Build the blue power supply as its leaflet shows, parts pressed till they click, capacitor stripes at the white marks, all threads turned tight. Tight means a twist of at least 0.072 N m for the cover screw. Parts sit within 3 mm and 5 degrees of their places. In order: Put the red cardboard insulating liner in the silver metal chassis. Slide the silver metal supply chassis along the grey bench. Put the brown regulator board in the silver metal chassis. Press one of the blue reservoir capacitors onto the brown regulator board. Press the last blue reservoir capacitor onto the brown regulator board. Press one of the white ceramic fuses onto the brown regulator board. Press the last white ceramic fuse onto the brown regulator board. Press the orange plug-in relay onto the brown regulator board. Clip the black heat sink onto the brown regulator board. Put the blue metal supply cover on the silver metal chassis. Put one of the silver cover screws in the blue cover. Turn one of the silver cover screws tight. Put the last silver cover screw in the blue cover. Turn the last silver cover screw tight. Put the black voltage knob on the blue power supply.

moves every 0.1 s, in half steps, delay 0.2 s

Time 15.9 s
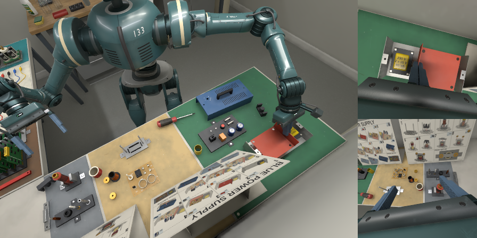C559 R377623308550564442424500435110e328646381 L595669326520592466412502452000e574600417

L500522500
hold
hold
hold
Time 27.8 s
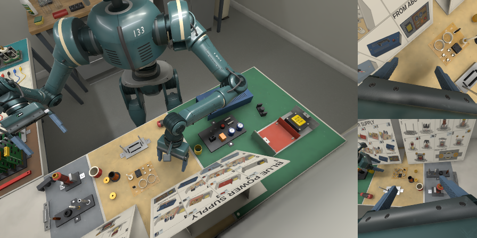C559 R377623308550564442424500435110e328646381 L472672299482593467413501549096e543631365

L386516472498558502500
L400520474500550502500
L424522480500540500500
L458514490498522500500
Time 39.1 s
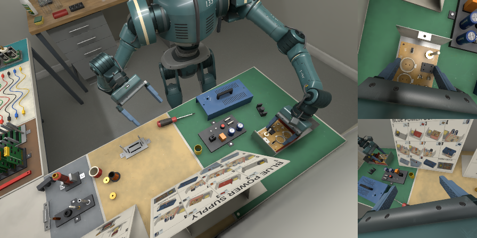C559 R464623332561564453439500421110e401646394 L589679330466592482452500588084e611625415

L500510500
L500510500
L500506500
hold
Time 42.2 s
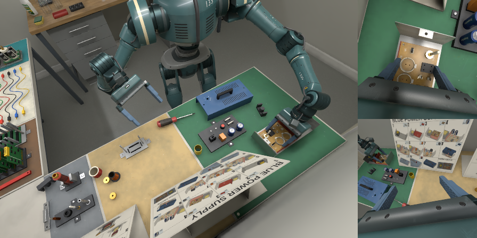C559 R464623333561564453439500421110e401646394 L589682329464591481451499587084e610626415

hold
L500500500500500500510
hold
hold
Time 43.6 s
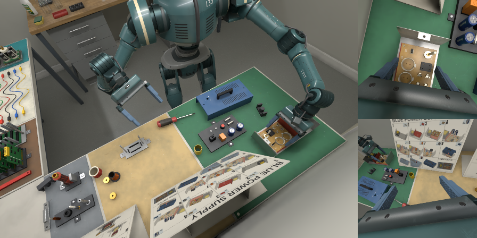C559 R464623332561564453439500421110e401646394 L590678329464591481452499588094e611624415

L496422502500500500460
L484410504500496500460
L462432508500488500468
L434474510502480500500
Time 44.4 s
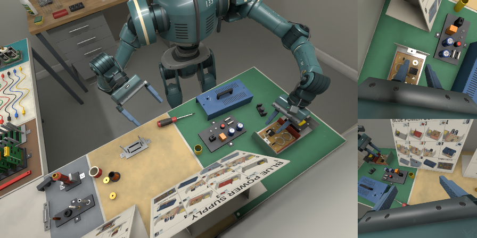C559 R464623332561564453439500421110e401646394 L577663331468592477441499581040e614620416

L392532518500466500500
L402534516500468500500
L420536514500474500500
L452526508502484502500
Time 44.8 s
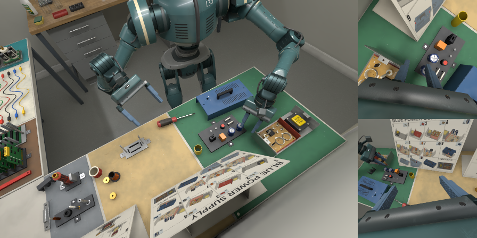C559 R464623332561564453439500421110e401646394 L557668335474592470425500566040e610626414

L480512504
L498502500500498500500
hold
hold
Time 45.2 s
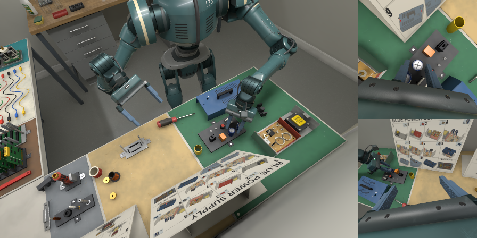C559 R464623332561564453439500421110e401646394 L543674337479592467415500553040e604630411

L498510498502498500500
L494522496
L496530498
L500530498
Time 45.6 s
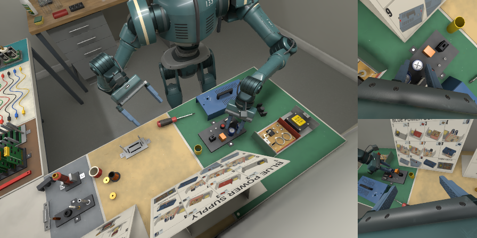C559 R464623332561564453439500421110e401646394 L543674337480592467415500553040e604630411

L500520500
hold
hold
hold
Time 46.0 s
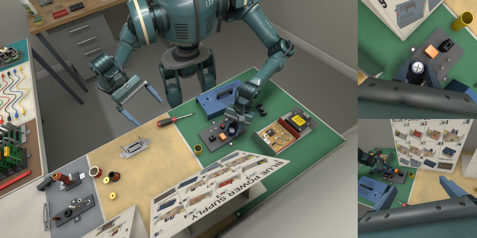C559 R464623332561564453439500421110e401646394 L542680337480592468415500552040e603632411

L502498500500498500460
hold
hold
hold
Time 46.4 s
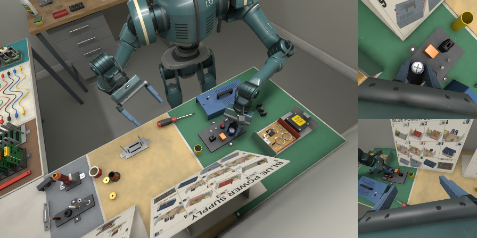C559 R464623332561564453439500421110e401646394 L542680337480592467414500552033e603632411

hold
hold
L500482500
L500448500
L514426496
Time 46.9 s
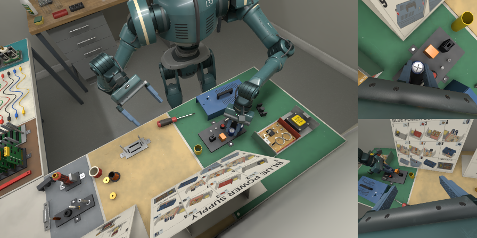C559 R464623332561564453439500421110e401646394 L542680337480592467414500551028e603632411

L538430492
L568446484
L590462478
L604470474500502500500
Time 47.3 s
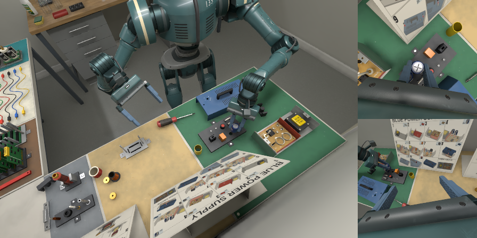C559 R463623332561564453439500421110e401646394 L546667336480592467414500551028e605627410

L608474476
L608474474
L606474474
L600482476
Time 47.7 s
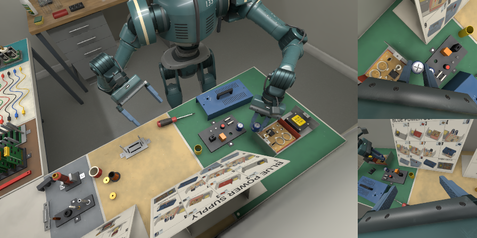C559 R464623332561564453439500421110e401646394 L566661331480593468415500552028e612621414

L590494480
L568524484
L540560488
L516584494
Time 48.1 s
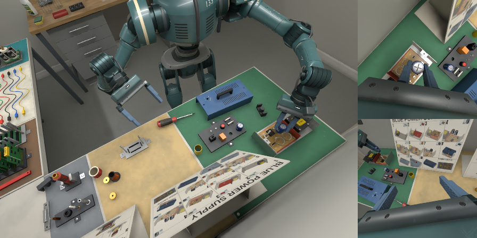C559 R464623332561564453439500421110e401646394 L585657326480593468415500552028e615617416

L504582498
L500560500
L500528500
hold
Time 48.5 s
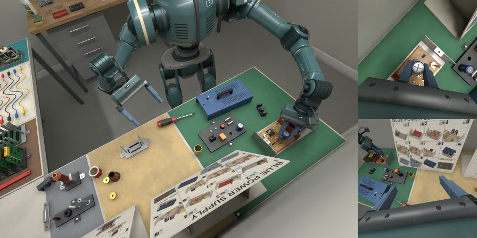C559 R464623332561564453439500421110e401646394 L593672324480593468415500552028e614622416

hold
hold
L502500498498498500500
L502502494498496500500
L502506496
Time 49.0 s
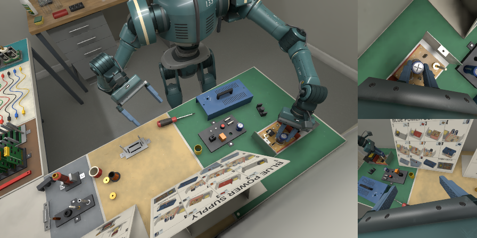C559 R464623332561564453439500421110e401646394 L593675324480593468415500552028e613624417

L500508498
L500512500
L500512500
L500512500
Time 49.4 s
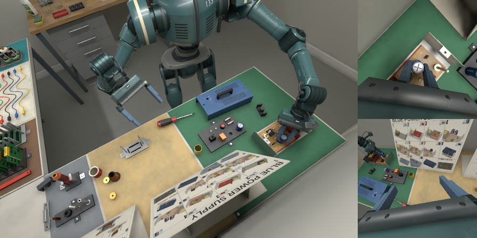C559 R464623332561564453439500421110e401646394 L593676324481592467414500551028e613624417

L500510500
hold
L500502500
hold
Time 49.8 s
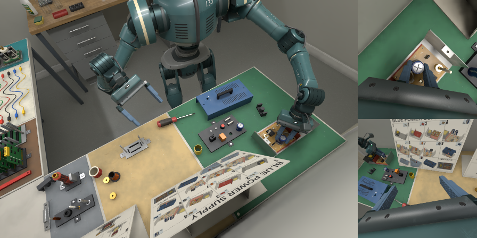C559 R464623332561564453439500421110e401646394 L593679324481592467414500551028e612625417

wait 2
L500502500
L500506500
L500510500
L500514500
L500520500
L500524500
L500528500
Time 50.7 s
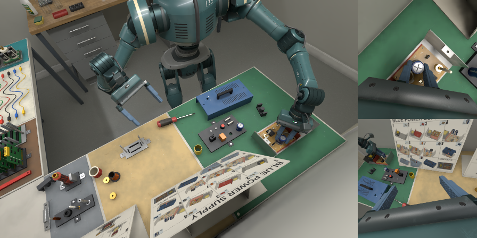C559 R463623333561564453439500421110e401646394 L593679324481592466414500551028e612625417

L500532500
L500538500
L500540500
L500544500
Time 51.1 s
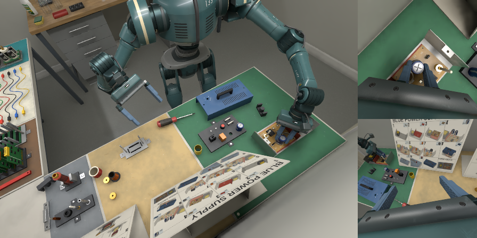C559 R463623333561564453439500421110e401646394 L593679324480592466414501551028e612625417

L500548500
L500554500
L500558500
L502506494502500500500
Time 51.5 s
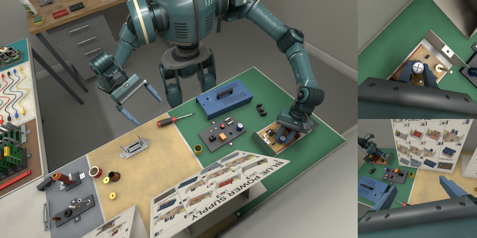C559 R463623333561564453439500421110e401646394 L593679324480592466414500551028e612626416

R504504492 L502506498
hold
hold
L500506498
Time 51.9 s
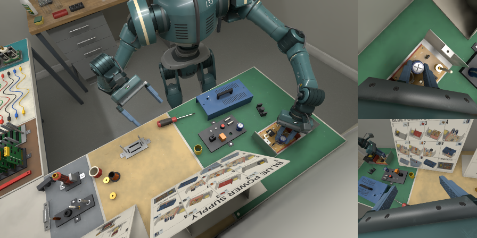C559 R464623332561564453439500421110e401647394 L593679323480592466414500551028e613626417

hold
L500502500500500500500
hold
hold
hold
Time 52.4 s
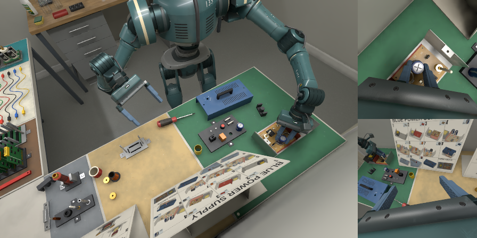C559 R463623333561564453439500421110e401646394 L593679323480592466414500551028e613625417

hold
L500500500
hold
hold
hold
L500500500500500500512
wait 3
L500494500
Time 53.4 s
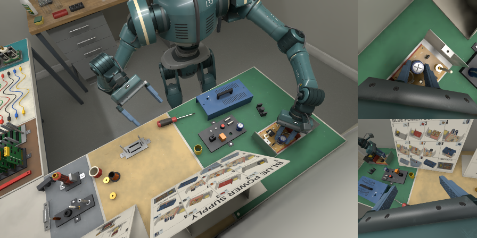C559 R464623332561564453439500421110e401646394 L593679323480592466414500551037e613625417

L500476502502500498500
L498452502
L492428504502500500500
L476424510
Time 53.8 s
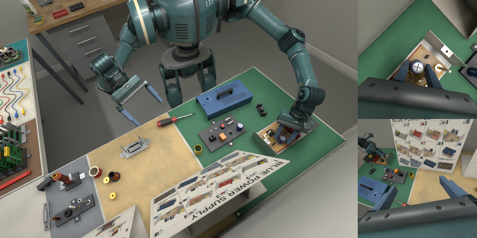C559 R464623332561564453439500421110e401646394 L593678324480592466414500551040e613625417

L446448524
L418478538502502500500
L402494548
L396498548
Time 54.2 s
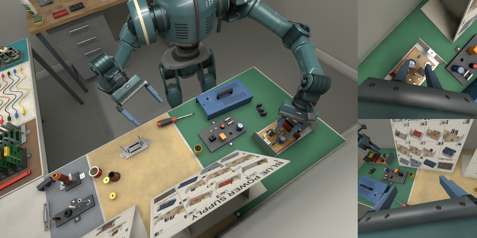C559 R464623332561564453439500421110e401646394 L587663326481592466414500551040e615620417

L392500550502500500500
L398506548504502500500
L412520542
L436538530
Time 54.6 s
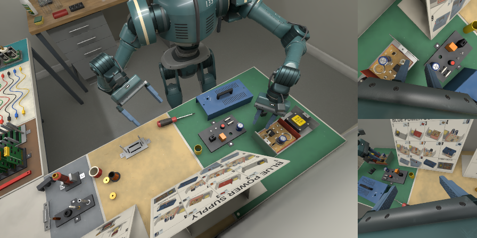C559 R464623332561564453439500421110e401646394 L566662336481593467414500551040e615622418

L468558514
L492560504
L500536500500500500500
hold
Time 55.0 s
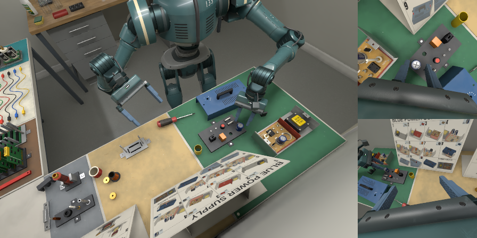C559 R464623332561564453439500421110e401646394 L552669343481593469414499552040e612627417

L500500500
hold
hold
L502508500498500500500
L504518498498500502500
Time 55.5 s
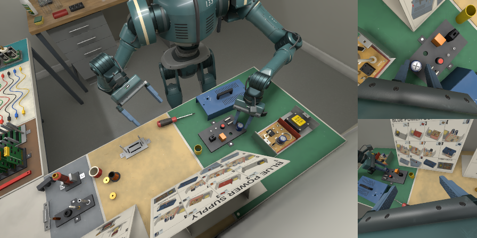C559 R464623332561564453439500421110e401646394 L552674343480593469414499552040e611629417

L502528498498500502500
L502530498
L500520500
hold
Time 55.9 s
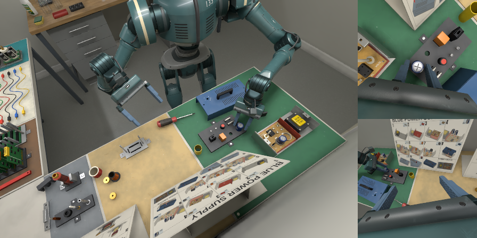C559 R464623332561564453439500421110e401646394 L553678342480592468414499552040e611630419

hold
hold
L500500500500500500460
hold
hold
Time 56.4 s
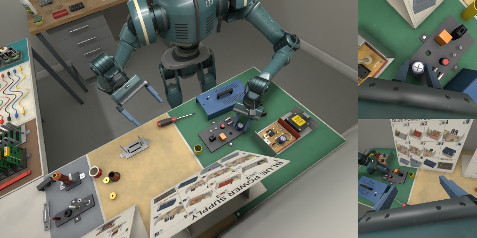C559 R464623332561564453439500421110e401646394 L553680342480592467414499552040e611631419

hold
hold
hold
L500482500
L500448500
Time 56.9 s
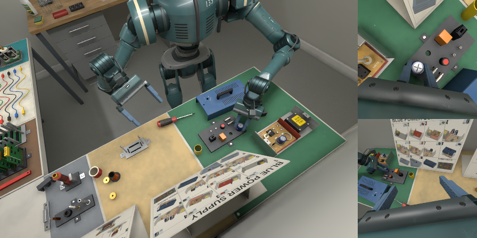C559 R464623332561564453439500421110e401646394 L553680342480592467414499552028e611631419

L512426496
L538428490
L566444482
L588460474
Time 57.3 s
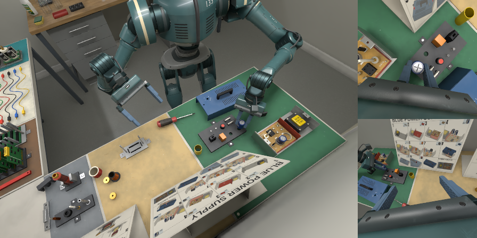C559 R464623332561564453439500421110e401646394 L554671342480592467414500552028e612628418

L600470470
L602474472
L604472472
L604472470
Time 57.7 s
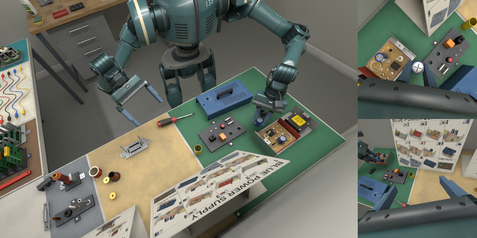C559 R464623332561564453439500421110e401646394 L568663338480592468414499552028e617622420

L598480470500498498500
L586496476
L564524482
L538560488
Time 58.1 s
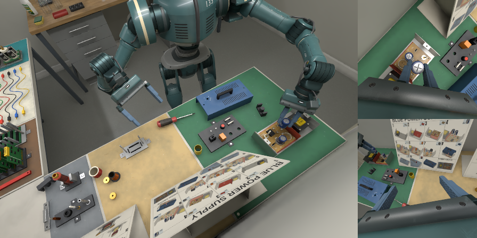C559 R464623332561564453439500421110e401646394 L592657331480593468414499551028e619617421

L516584494
L506582498
L502560500
L498528500
